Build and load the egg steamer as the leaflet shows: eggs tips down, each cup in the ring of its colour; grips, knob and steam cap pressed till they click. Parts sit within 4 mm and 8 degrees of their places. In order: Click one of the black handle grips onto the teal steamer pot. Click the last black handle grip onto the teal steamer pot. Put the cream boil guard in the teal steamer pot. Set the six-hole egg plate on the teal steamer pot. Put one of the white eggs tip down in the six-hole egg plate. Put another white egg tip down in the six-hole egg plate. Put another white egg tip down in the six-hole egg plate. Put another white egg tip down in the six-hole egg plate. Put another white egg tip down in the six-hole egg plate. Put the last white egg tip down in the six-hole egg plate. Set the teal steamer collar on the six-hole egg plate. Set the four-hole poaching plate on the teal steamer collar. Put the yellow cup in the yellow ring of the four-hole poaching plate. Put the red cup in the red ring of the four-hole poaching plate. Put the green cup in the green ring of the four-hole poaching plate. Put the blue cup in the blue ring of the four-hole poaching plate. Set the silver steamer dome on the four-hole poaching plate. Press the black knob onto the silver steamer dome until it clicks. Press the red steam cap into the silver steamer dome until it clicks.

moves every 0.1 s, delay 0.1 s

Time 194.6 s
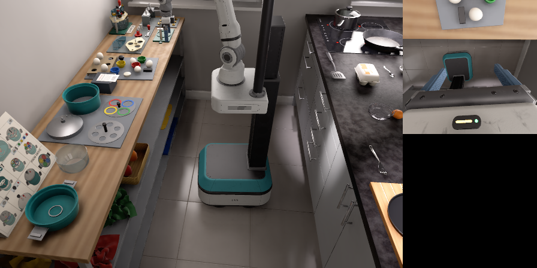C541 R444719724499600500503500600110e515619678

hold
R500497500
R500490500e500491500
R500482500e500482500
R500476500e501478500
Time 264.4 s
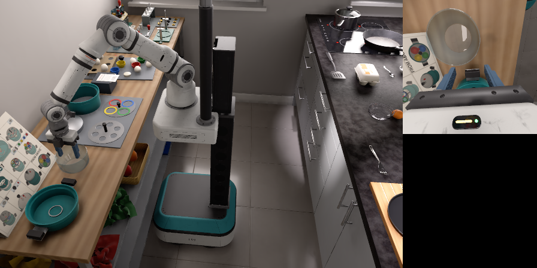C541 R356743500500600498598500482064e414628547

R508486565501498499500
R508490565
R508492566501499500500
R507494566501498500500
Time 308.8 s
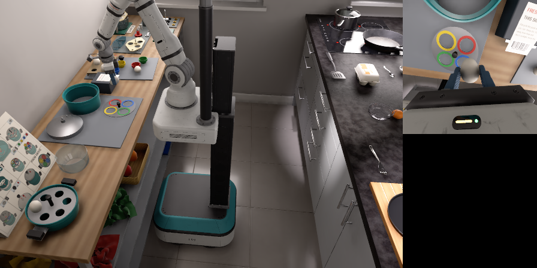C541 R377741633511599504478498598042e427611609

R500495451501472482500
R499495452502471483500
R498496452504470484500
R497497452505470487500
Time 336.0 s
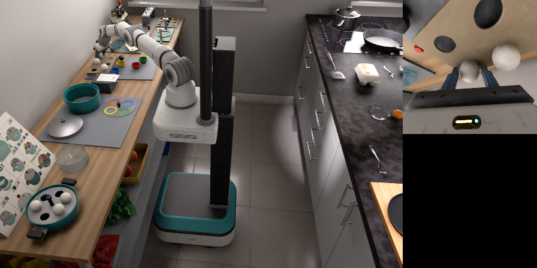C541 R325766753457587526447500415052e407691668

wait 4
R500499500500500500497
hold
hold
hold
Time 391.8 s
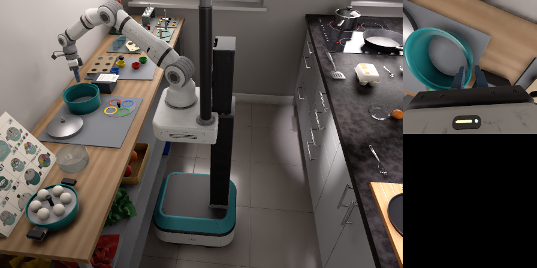C541 R322749651505599485470515594023e393645625

R501521497
R501530495
R502532495
R502529495
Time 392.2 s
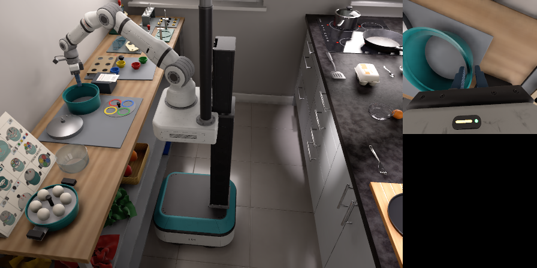C541 R322757650505599485470515594023e391649626

R501522497
R501512498
hold
hold
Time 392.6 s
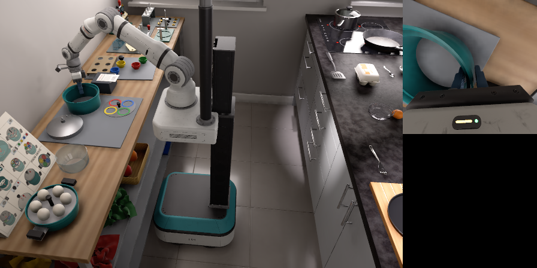C541 R323767648505599485470515594023e388653626

hold
R500499500500499500477
hold
hold
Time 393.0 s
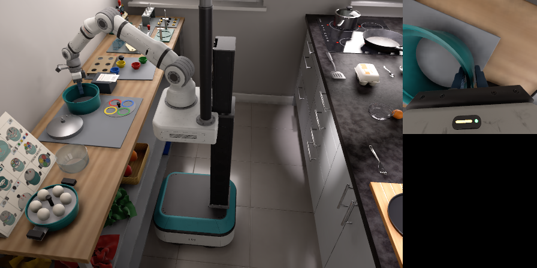C541 R323767648505599485469515594023e388653626

hold
hold
R500500500
hold
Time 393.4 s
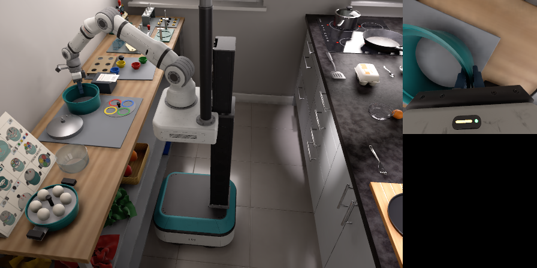C541 R323767648505599486469515594013e388653626

hold
R500490500
R500478498
R501462489
R503452479
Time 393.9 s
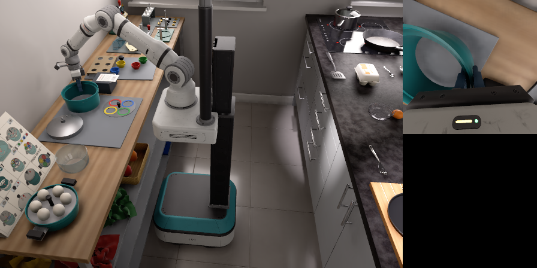C541 R323758647504599486469514594013e391647624

R504452465
R505459453
R506468445
R506474442
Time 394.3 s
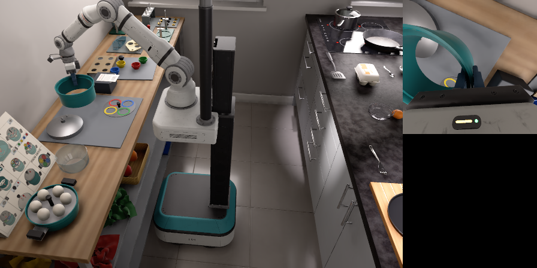C541 R325742631504599487469514594013e396636616

R506479440
R506482439
R507486438
R507488438
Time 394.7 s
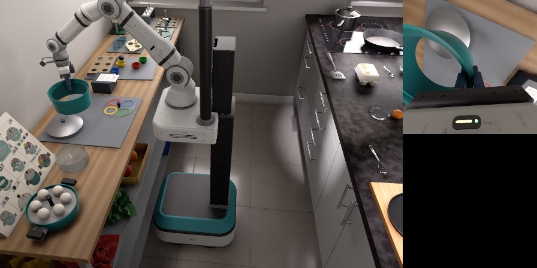C541 R327734604504599487469514594013e402627602

R507489437
R506490437
R506492437499499500500
R506493437
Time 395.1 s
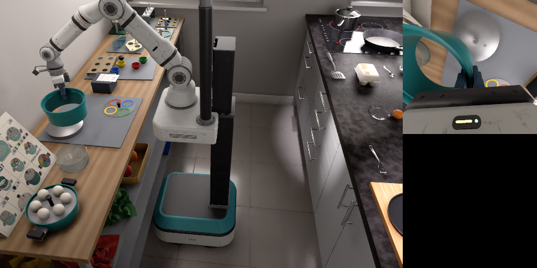C541 R331730574504599487469514594013e407622586

R507495437
R507495437
R506496437
R506497437
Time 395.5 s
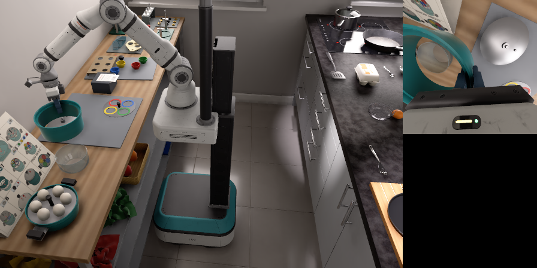C541 R333728549504599487468514594013e408621577

R506498437
R506499436
R506500437499499500500
R506501437
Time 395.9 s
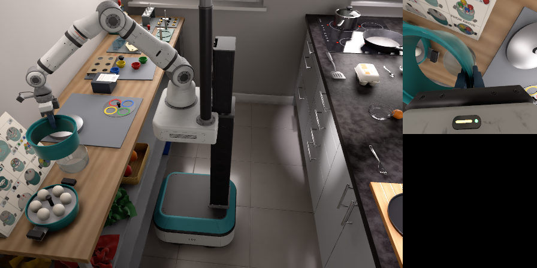C541 R337728518505599487468513594013e408626561

R506502437
R505503437
R505505437
R506508439
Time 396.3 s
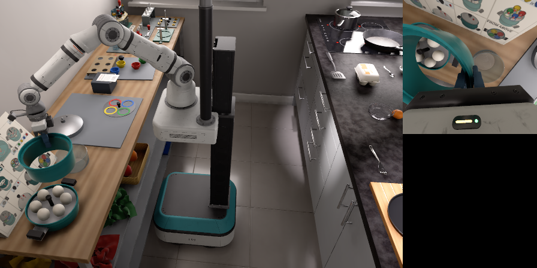C541 R339730494505599488468513594013e407632550

R505511445498499500500
R504513454
R502514470
R501514484
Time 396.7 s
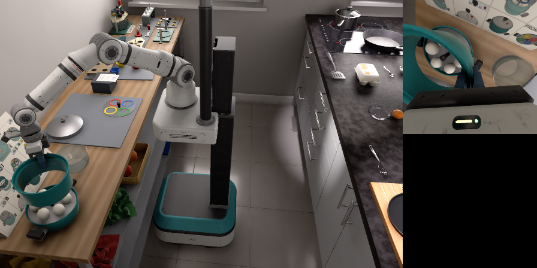C541 R342736471505599487467514593013e405644537

R500508494
hold
hold
hold
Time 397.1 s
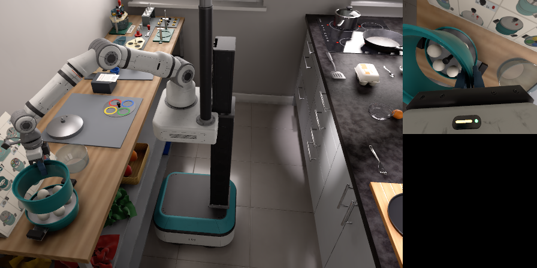C541 R342739469505599487467514593013e405648534

hold
R500505500498500499500
R499513500
R498521500
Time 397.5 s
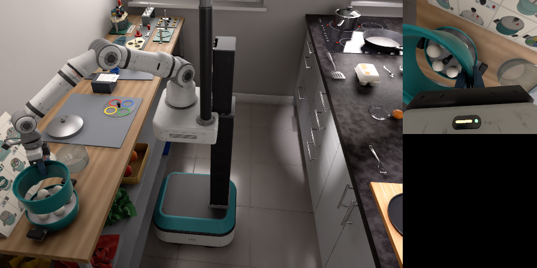C541 R341742469505599486467515593013e404649533

R498524500498500499500
R500524500
R500520500
R501515500
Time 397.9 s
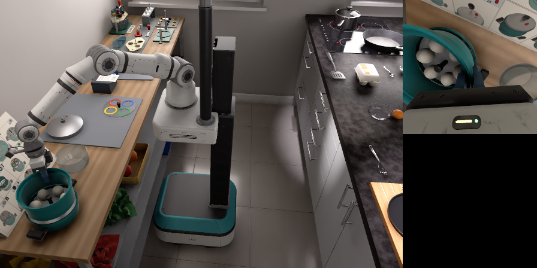C541 R341753469506599486467516593013e401654532

R501510500
R501504500
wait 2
R500500500500500500516
hold
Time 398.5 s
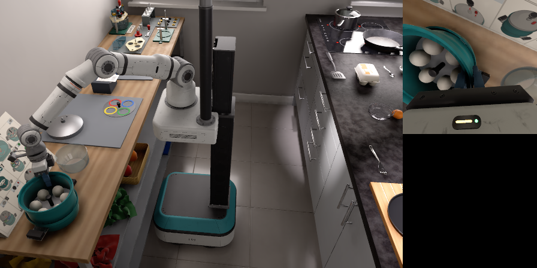C541 R341756469506599485467516593013e401656531

hold
hold
hold
hold
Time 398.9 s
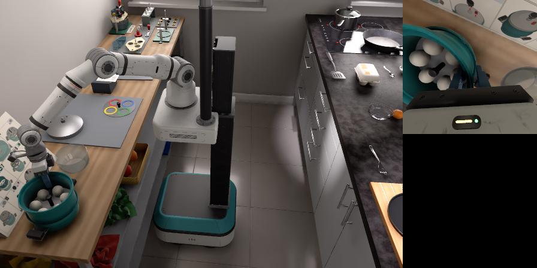C541 R341756469506599485467516593029e401656531

R500494501
R500484502
R500471507
R500459514
